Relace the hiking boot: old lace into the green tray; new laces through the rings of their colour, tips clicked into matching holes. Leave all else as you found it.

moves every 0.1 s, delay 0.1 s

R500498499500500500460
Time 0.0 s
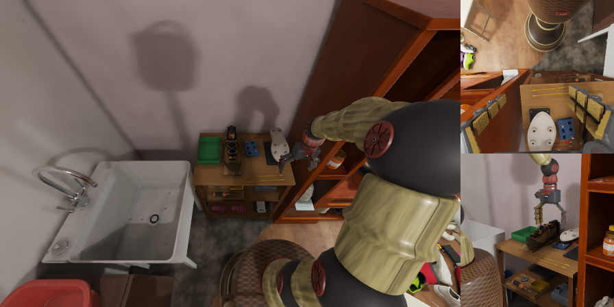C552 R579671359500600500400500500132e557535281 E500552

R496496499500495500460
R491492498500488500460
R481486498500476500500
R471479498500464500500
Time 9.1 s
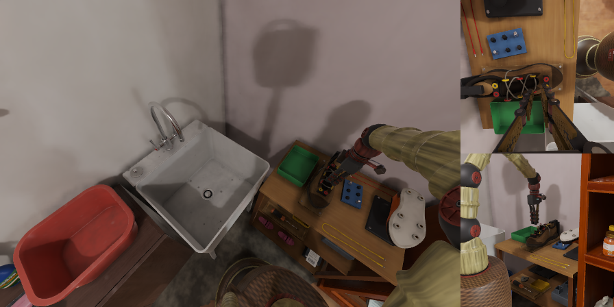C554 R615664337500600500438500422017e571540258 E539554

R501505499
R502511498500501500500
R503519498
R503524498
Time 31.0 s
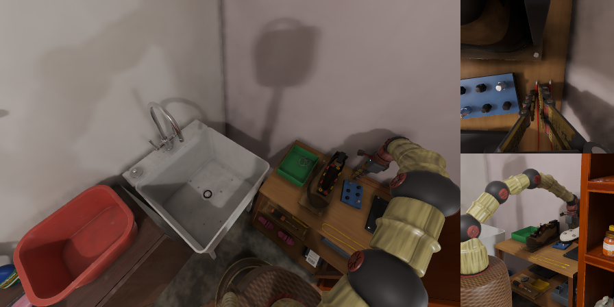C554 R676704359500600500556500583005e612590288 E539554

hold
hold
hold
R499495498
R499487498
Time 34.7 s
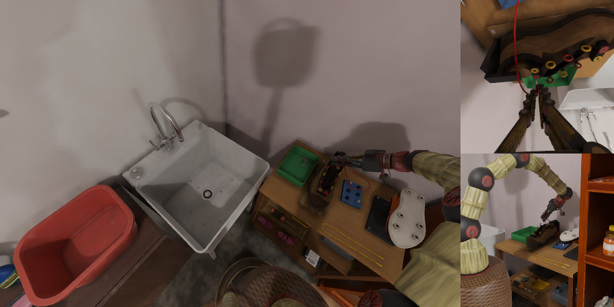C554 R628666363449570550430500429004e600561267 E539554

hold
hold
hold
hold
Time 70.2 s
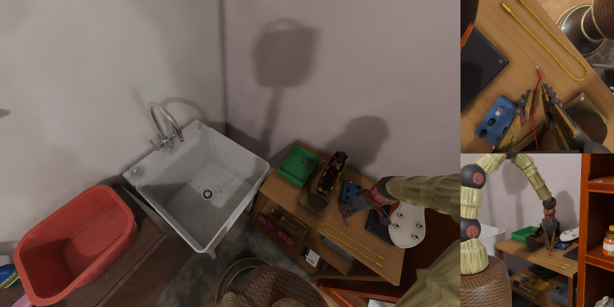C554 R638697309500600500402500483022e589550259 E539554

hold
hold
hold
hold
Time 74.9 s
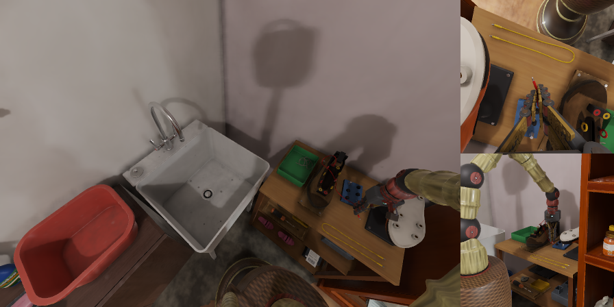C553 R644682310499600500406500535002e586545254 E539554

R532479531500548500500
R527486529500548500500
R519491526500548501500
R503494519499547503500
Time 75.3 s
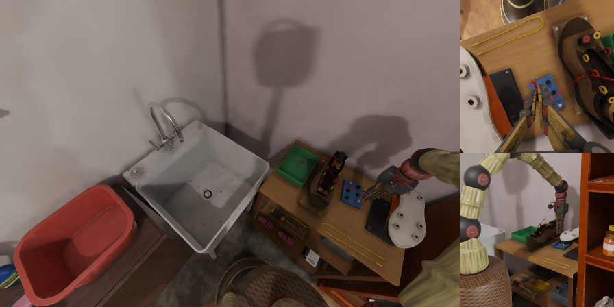C554 R656675322498600499450500586002e592550260 E539554

R490494512499547505500
R481495507500547506500
R479495506501547507500
R478497505502545507500
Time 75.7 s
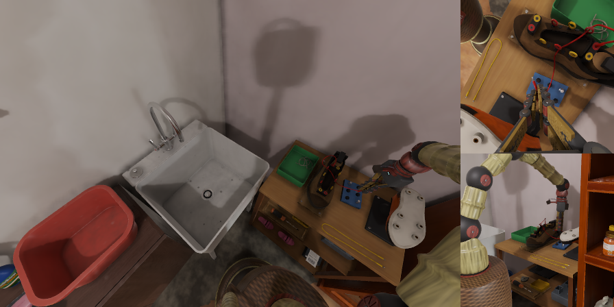C554 R652674328491600501515500599002e594552263 E539554

R478498506503543506500
R479500506503536504500
R481501505502528503500
R486502504501518502500
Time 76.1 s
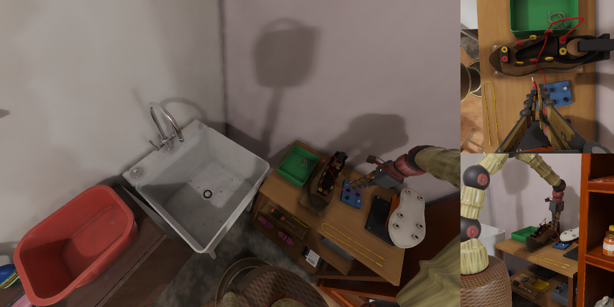C554 R644673331488599510562500578002e590549260 E539554

R491501503501510501500
R496500501500504500500
hold
hold
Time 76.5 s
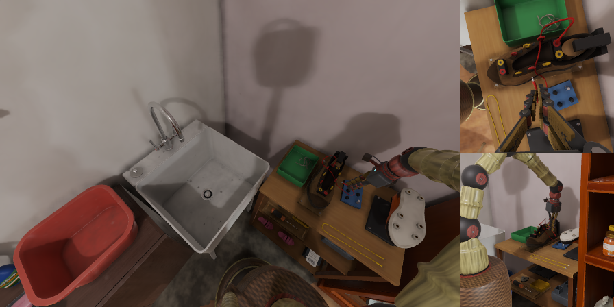C554 R640675332488598513575500566002e588548260 E539554

hold
hold
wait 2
R499499499
R498500500
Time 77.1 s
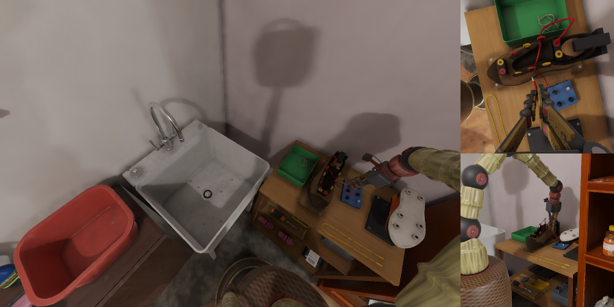C554 R640674332488598513575500566002e588548260 E539554

R498502501
R498502502
R498503502
R497502502
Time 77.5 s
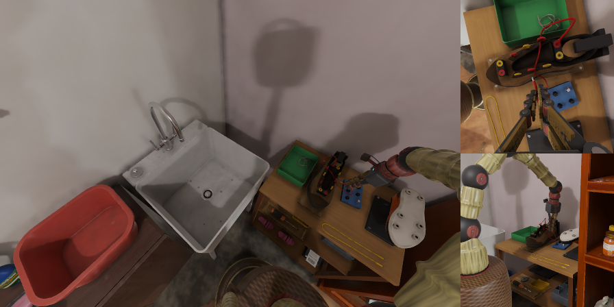C554 R639676333488598513575500566002e588548260 E539554

R497503502
R497502502
R497502502
R497500502
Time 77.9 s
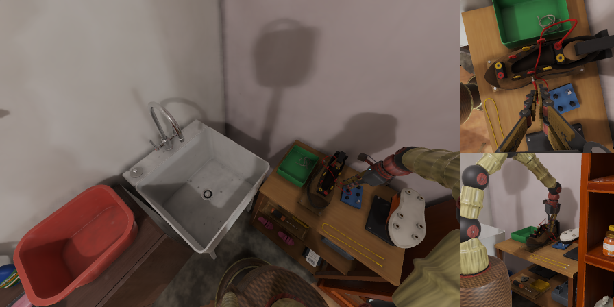C554 R638677335488598513575500566002e588549262 E539554

R496499502
R495498502
R495498501
R495498501
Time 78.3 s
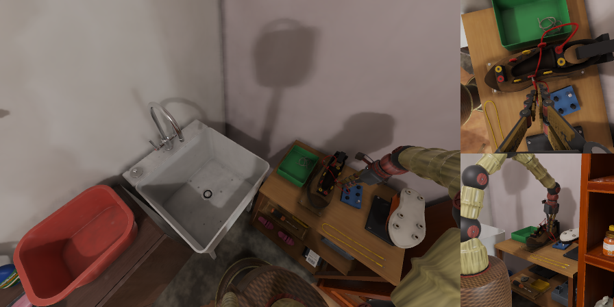C554 R636678336488599513575500566002e588549262 E539554

R495497501
R495497502
R496498502
R496498502
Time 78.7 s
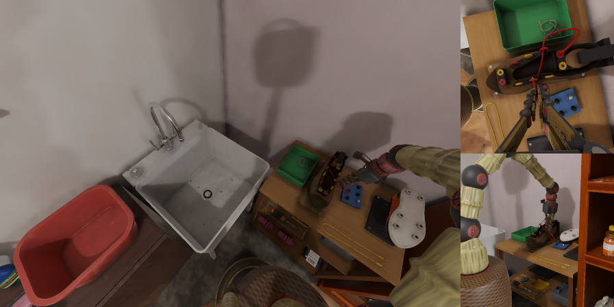C554 R635677337488599513575500566002e587549263 E539554

R497498500502501502500
R498497499505501504500
R500497498508500506500
R501497498509500507500
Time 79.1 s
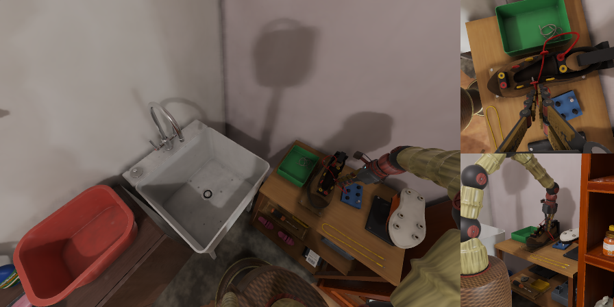C554 R633677338485597517576500565002e587549262 E539554

R501498497509500508500
R501498497509500508500
R501498497509500508500
R501498497509500508500
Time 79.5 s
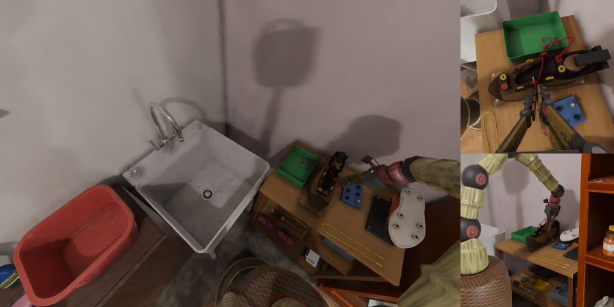C554 R634677337475592529576500566002e590549259 E539554

R500499498509500508500
R501499498509500508500
R500500498509500508500
R499500499509500508500
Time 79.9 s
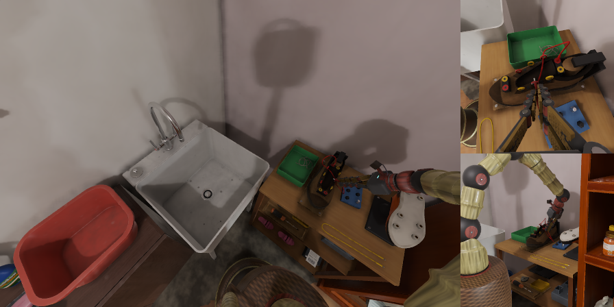C554 R634677337465584540576500566002e595552257 E539554

R499500499509500507500
R499499499509500507500
R499499499509500508500
R498500499509500508500
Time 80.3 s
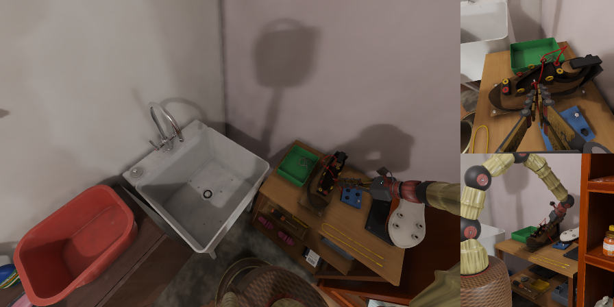C554 R634677337456574550575500566002e600555256 E539554

R498500499509500508500
R498500500509500508500
R498500500509500508500
R498500500509500508500
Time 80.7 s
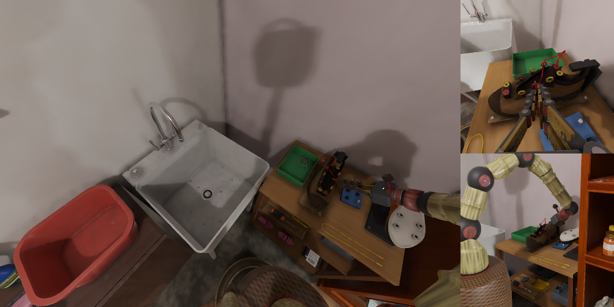C553 R633678337448562559575501566002e606560255 E539554

R498499500508500507500
R497499500507500506500
R497498501
R496498501
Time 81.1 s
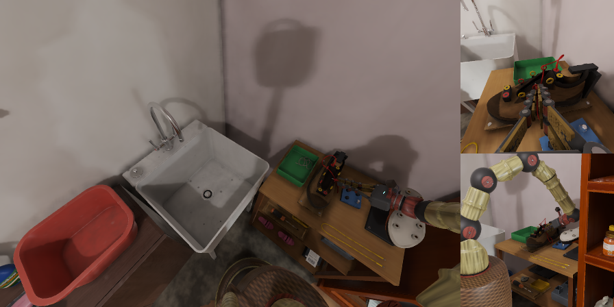C554 R632679337443550565575500566002e611566255 E539554

R496497501
hold
hold
hold
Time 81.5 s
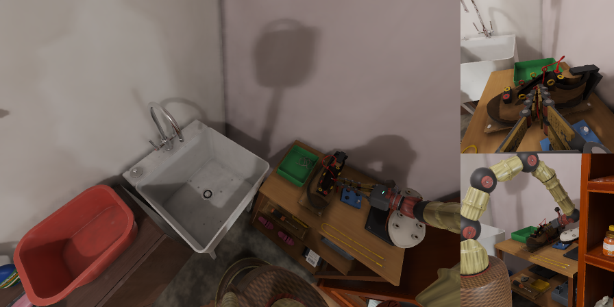C554 R632678338443550565575500566002e611566255 E539554

hold
hold
R499498500
hold
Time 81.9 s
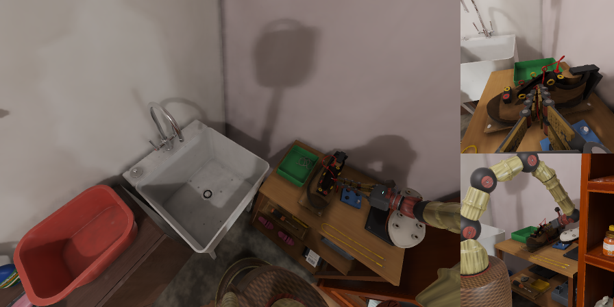C554 R632678338443550565575500566002e611566256 E539554

hold
R499498500500500500515
hold
hold
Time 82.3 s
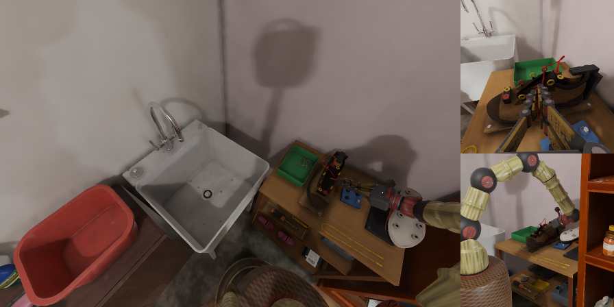C553 R632678338443550565575501566002e611566256 E539554

hold
hold
hold
R499498499
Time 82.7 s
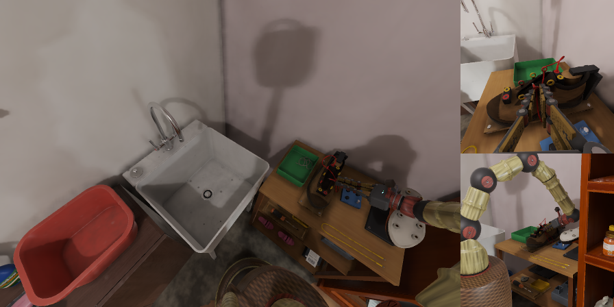C554 R632678338443550565575500566015e611566256 E539554

hold
hold
R500497498
R501494497
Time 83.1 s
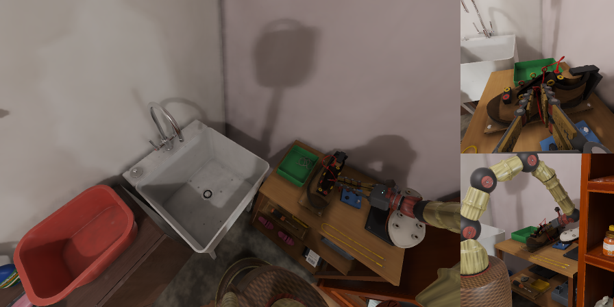C554 R632678338443550565575500566017e611566256 E539554

R502490496500500500503
R503487494499499499500
R503485495496495496500
R502484497492492492500
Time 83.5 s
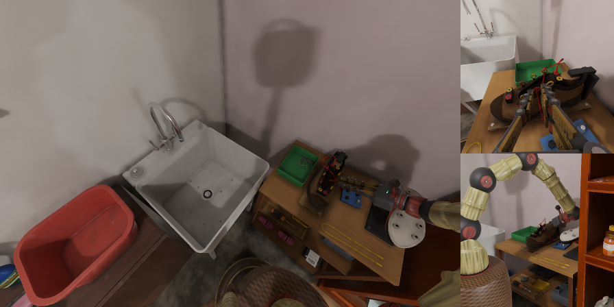C553 R633675336443551564575501566017e610564254 E539554

R499485500488488487500
R497488502485484483500
R495489503485482480500
R495489504486481478500
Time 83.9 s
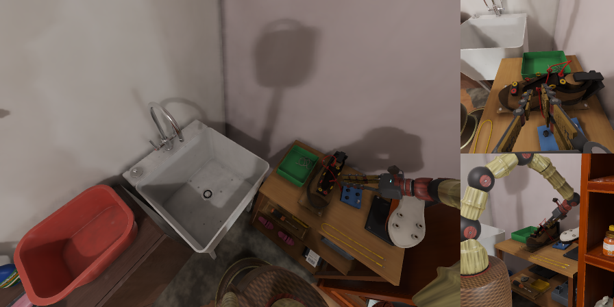C553 R633670336445572542561500579020e604558256 E539554

R493489502487481477500
R494489502488481476500
R493490502491479477500
R493491503493474480500
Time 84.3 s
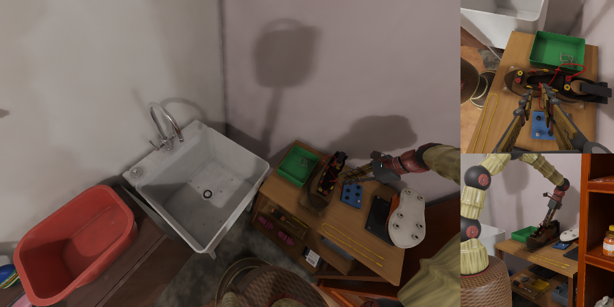C554 R631666337461590518540500591020e593551261 E539554

R493495503494465484500
R494497504495456488500
R494500504496450491500
R494500504497447493500
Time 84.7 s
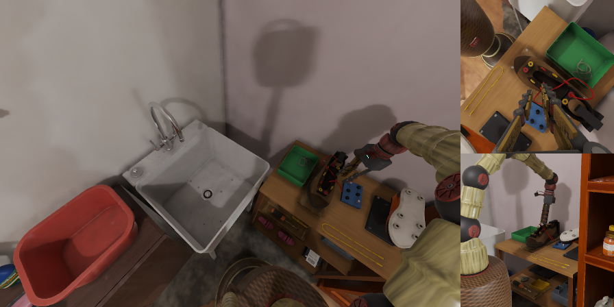C554 R629664339483598494484504599020e585550266 E539554

R493500503498445493500
R492499502499444493500
R492500501500444493500
R493500501502445493500
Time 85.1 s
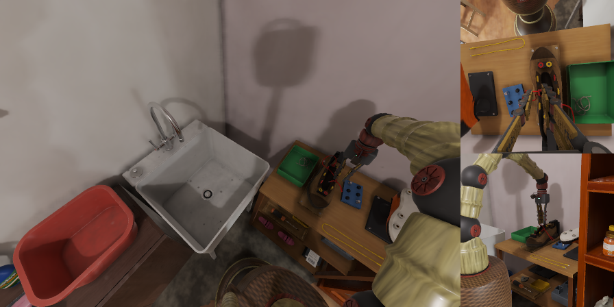C554 R626665341503599485419511558020e578549270 E539554

R494500500503445493500
R494500500504445494500
R495500500505446495500
R496501499506447495500
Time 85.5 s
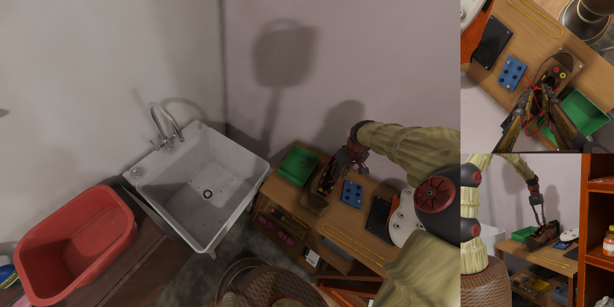C554 R624666341518598496402518493020e571544263 E539554

R497504498507453494500
R498507497507461494500
R499508497506473495500
R500507498505483496500
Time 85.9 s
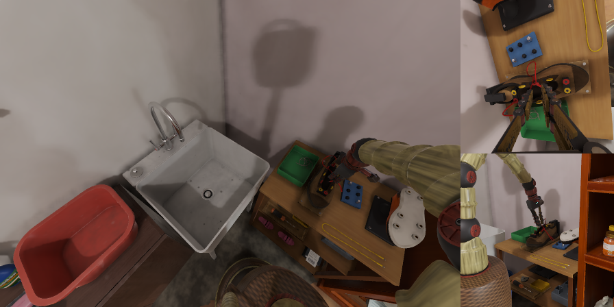C553 R622669342521595521432530433020e567540254 E539554

R500504498503492497500
hold
R499498499501500500500
hold
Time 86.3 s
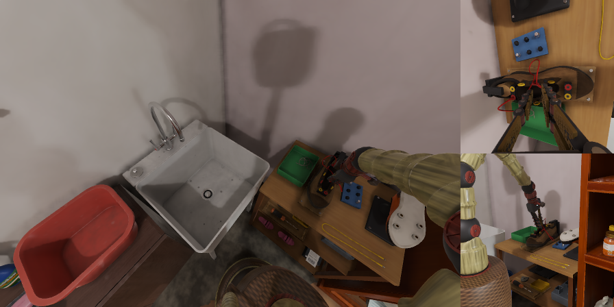C554 R622671341522594527441534427020e567539252 E539554

hold
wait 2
R501498498
hold
hold
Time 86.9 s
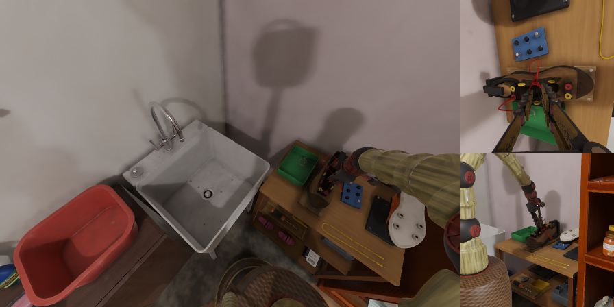C554 R622670341522594527441535427020e567539252 E539554

hold
R501504498
R501509498
R502512498
R502511500
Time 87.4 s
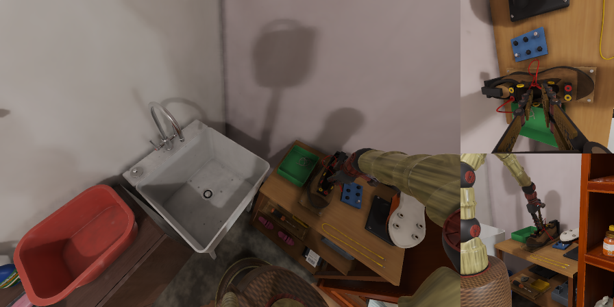C554 R623673341522594527441534427020e568540253 E539554

R502510500
R502509501
R502506501
R501503500
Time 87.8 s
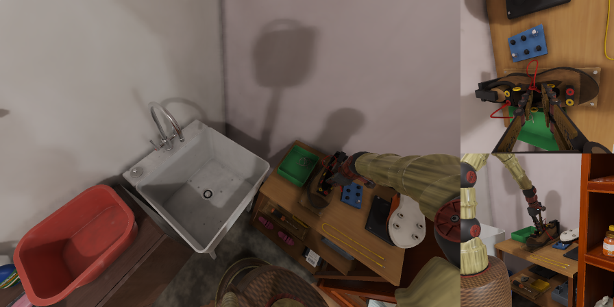C554 R623677342522594527441534427020e569542256 E539554

R500503499500500500480
hold
hold
hold
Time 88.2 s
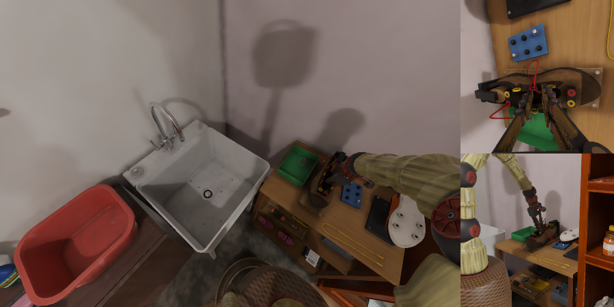C553 R624678343522594527441535428020e570543257 E539554

hold
hold
R499501498
hold
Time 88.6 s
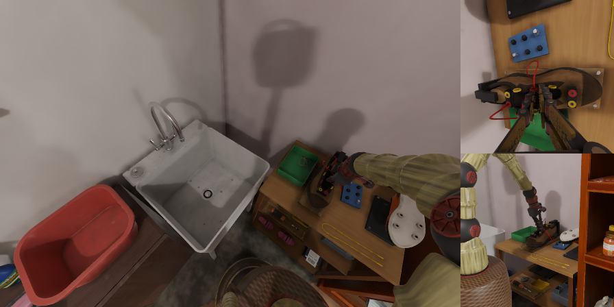C553 R624678343522594527441535428006e570543257 E539554

hold
hold
hold
hold
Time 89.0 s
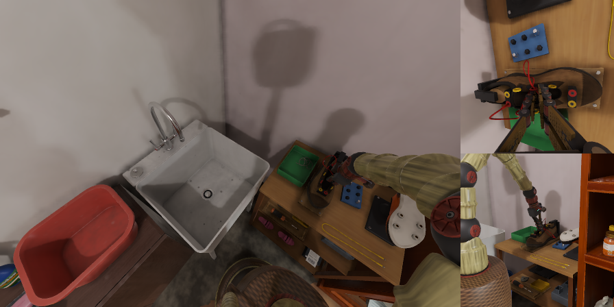C554 R624678343522594527441535427005e570543257 E539554

hold
R499500498
R498499499
R496496499
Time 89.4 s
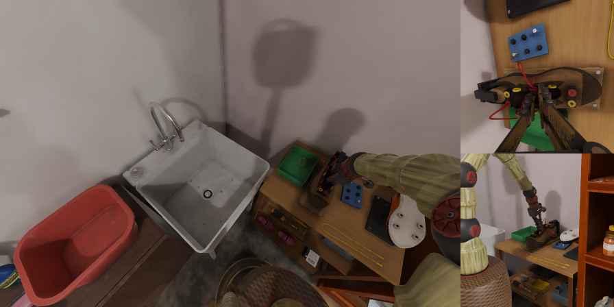C554 R624678343522594527441535428005e570543257 E539554

R494493500
R494488499499500501500
R494485498497500503500
R496482499493500506500
